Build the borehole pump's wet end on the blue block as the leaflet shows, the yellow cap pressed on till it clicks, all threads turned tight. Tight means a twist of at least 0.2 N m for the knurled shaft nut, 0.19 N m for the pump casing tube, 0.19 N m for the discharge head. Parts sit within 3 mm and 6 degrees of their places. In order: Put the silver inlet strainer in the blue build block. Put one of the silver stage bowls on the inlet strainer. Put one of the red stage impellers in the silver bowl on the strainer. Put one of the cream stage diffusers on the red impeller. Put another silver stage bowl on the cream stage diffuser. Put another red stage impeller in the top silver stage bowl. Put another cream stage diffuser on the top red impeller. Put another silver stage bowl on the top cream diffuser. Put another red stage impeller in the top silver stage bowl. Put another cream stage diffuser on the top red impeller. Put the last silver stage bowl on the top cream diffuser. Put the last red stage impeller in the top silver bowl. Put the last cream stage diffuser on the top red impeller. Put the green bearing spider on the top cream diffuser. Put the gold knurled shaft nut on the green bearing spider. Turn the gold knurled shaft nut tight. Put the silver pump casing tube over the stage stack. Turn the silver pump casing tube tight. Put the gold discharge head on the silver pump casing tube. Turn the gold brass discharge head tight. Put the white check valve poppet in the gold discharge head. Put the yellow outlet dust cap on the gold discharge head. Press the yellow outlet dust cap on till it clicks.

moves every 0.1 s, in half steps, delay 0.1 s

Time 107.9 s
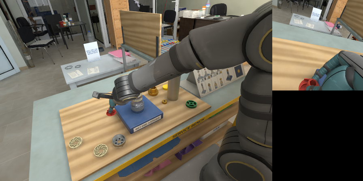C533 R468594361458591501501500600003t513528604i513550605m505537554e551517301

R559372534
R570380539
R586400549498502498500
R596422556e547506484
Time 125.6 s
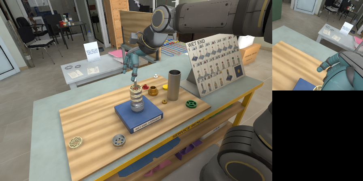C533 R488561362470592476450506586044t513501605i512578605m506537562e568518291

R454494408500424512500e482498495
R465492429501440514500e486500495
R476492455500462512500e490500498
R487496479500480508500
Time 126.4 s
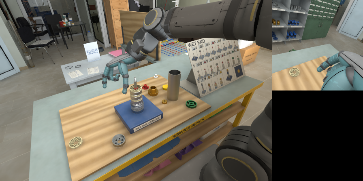C533 R479561343479591464413500550044t513501605i512578605m506537562e564517290

R502522502
R502550502
R502588502
R502616502
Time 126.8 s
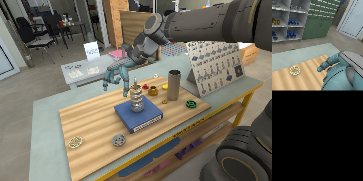C533 R479565343479591463413500550044t513501605i512578605m506537562e564517290

R502634502
R500642502
R502644502
R502640502
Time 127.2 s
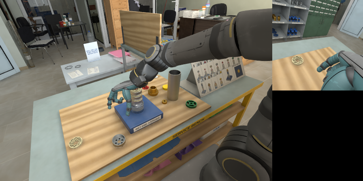C533 R479586343478590463413500550044t513501605i512578605m506537562e562517294

R502620502
R502594502
R502558500
hold
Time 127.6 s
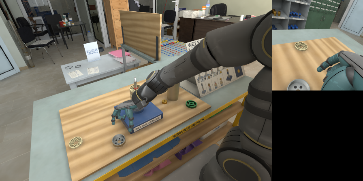C533 R479605343479590463413500550044t513501605i512578605m506537562e555517301

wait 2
R500500502
hold
R498506500
R494518496
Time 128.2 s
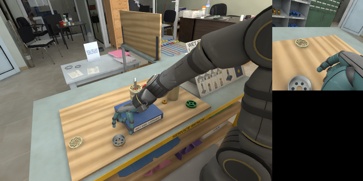C533 R479607343479591463413500550044t513501605i512578605m506537562e553517303

R488534490
R483546487
R481550485
R481546487
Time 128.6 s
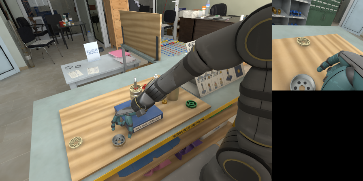C533 R478612342479591463413500550044t513501605i512578605m506537562e550518305

R486536491
hold
hold
R500502500
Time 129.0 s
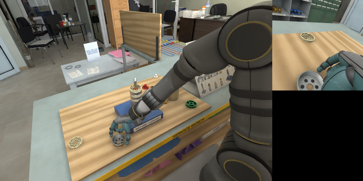C533 R475618340479591463413500550044t513501605i512578605m506537562e546519309

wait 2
Rt499502500i500498500
Rt499508500i500492500
Rt500511500i500489500
Rt500510500i500489500
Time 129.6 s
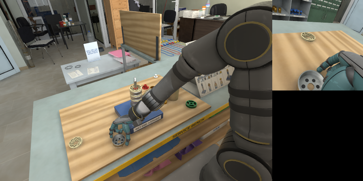C533 R475618340479591463413500550040t512503605i513575605m506537562e546519309

Rt500501500i500499500
Rt501503500i501496500m500500499
Rt501507499i501492499m500500497
hold
Rt500510499i501490499m500500497
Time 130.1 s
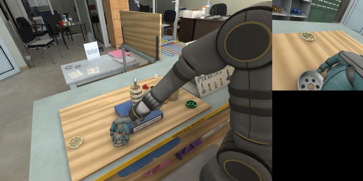C533 R475618340479591463413500550031t513509605i513569605m506537561e546519309

Rt500511499i501490499m500500497
hold
Rm500500497
hold
R500488502
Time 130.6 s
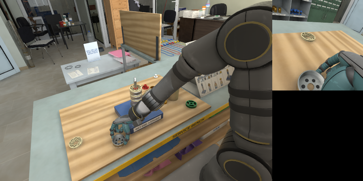C533 R475618340479591463413500550031t513509604i513568605m506537556e546519309

R502468502m500500498
R504440506500504500500
R508416512500512500500
R513400519500524500500
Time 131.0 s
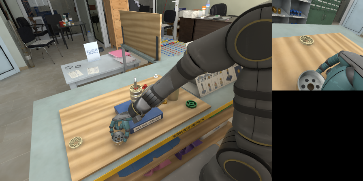C533 R475613340478591464414500551031t513509604i513568605m506537554e548518306

R517394529500534500500
R521394535500542500500
R522396539500546500500
R524398543500548500500
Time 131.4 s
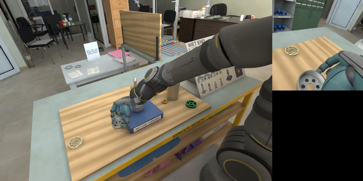C533 R478596344472591468425500566031t513509604i513568605m506537554e559517297

R526400545500548500500
R526402547500548500500
R528410549498548500500
R530418555498548500500
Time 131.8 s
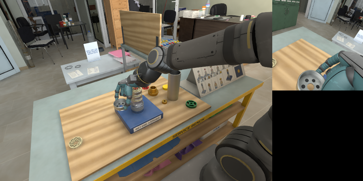C533 R481580351465591477444500583031t513509604i513568605m506537554e565518287

R532430559500548500500
R535442563500548500500
R537452567500548500500
R539464570500548500500
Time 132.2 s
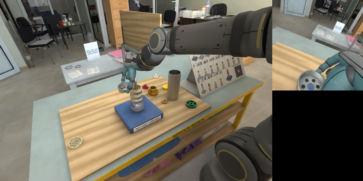C533 R487569361460591487468500595031t512509604i513568605m506537554e563519281

R541476574500546500500t502511499i500490499m500501499
R537486569500542500500
R530494557500534500500
R522498541500524500500
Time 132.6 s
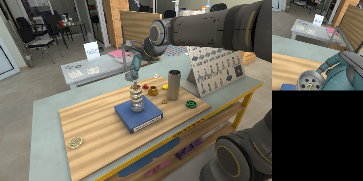C533 R493565372458591497493500600031t514509604i512568605m506538553e559519281

hold
hold
Rt499511499
hold
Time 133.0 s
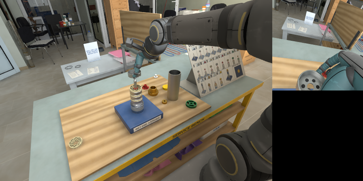C533 R495565376458591500500500600031t514509604i512568605m506538553e557518283

hold
R500504502502496500500
R500508502502494500500
R500516502
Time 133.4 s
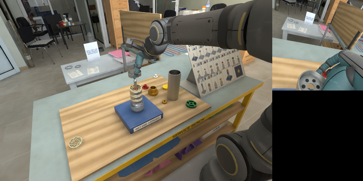C533 R495565376458591500500500600031t513509604i512568605m506538553e557518283

R500526502500496500500
R500534502
R500538502
R500544502
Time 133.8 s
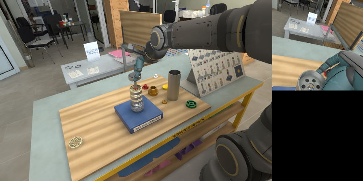C533 R495569376458591500497499600031t513509604i512568605m506538553e557518283

R500548500
R502548502
R502542502
R502530502
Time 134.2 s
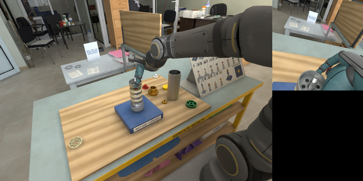C533 R495577376458591499497499600031t513509604i512568605m506538553e557518285

hold
hold
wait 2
Rt500505500i501495500
R500498502t499500500i500499500
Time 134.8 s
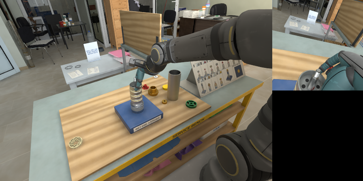C533 R495580376458591499497499600031t513509604i512568605m506538553e557518286

Rt500499500i500501500
R500496502t500498500i500502500
R500492502t500498500i500502500
R500484502t500497500i500503500
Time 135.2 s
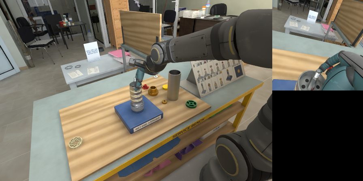C533 R495579376458591499497499600034t512507604i512570605m506538553e557518286

R500466502t500493500i500507500m500499503
R500446502t500495500m500498506
R502420512m500498506
R507404526500500498500m500500506
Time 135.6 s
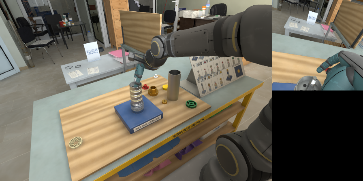C533 R495573376458591499497499600042t512502604i512576605m506537557e557518285

R516428559500502496500
R526470593500506494500m500500503
R531518615498508492500
R531548621500508492500
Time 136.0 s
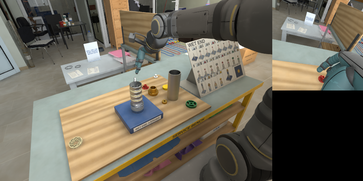C533 R497563386460592500499500600043t512501604i512577605m506536562e556517289

R531570617500508492500
R529582613500508492500
R528592607500508494500
R526598601500506494500
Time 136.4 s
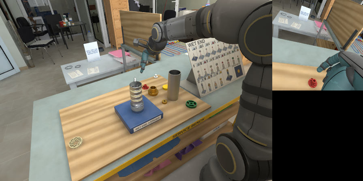C533 R502574405464593500503501600043t512501604i512577605m506536562e554518306

R526602597502506494500
R524604595502506494500
R524604593502508494500
R522600587502508494500
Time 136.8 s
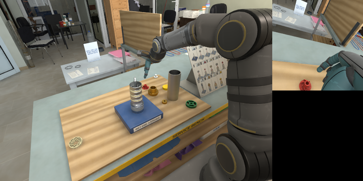C533 R507590421468595501507501600043t512501604i512577605m506536562e553522323

R519584573500506494500
R514564555
R509538534
R505518516502502498500
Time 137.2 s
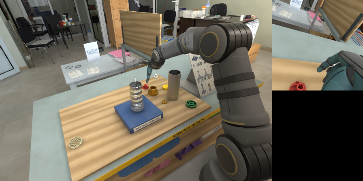C533 R510603432470595502510501600043t512501604i512577605m506536562e550530336

hold
hold
hold
hold
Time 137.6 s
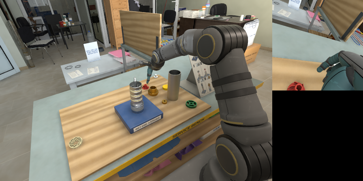C533 R510605433471596503510500599043t512501604i512577605m506536562e549531338

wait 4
R496512502500504500500t500506500i500494500
R492526502500506500500t500512500i500489500
R486542505500510500500t500512500i500488500
R484550505500512500500t500511500i500489500
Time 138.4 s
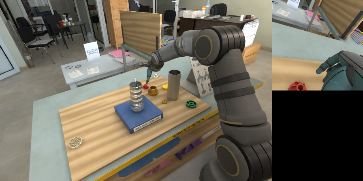C533 R509607433471596504512500599032t512508604i512570605m506536562e548532338

R484552505500512500500t500508500i500495500
R488546504500512500500t500501500i500496500
R492530502t500502500
R496514502t501500500i501497500
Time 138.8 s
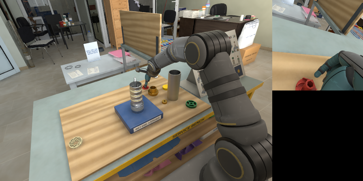C533 R507615434471596505519500598020t512516604i512562605m506536562e543535340

Rt501505499i501493499m500500499
Rt501500500i500499500m500501500
Rt500501500
hold
Rt500504500i500496500
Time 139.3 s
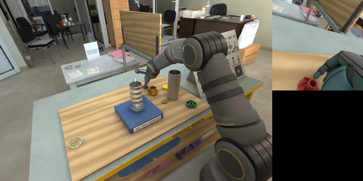C533 R506616434471596506520500598018t513518604i513560605m506537562e541536340

hold
Rt500504500i500495500
Rt500504500i500495500
Ri500495500
Rt499504500i500495500
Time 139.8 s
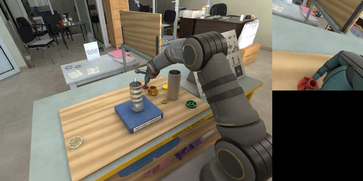C533 R506616434472596506520500598011t513522604i513555605m506537562e541536340

Ri501495500
Rt500504500i501495500
Rt500501500i500498499
Rt501505499i501495498m500500499
